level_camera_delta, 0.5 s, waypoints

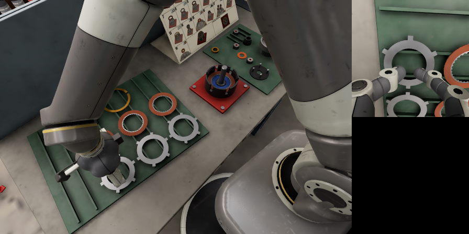R -196 608 180, 0 100 0, -60 0 80, 13, tips 0 -20 175, 30 123 158, 0 16 177, -30 123 158. Base. Camera 670, -2 86 50, 100 2 0

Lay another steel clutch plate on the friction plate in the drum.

R501508501500500501504t500498501i500503498m500503502r500503498 B501500500
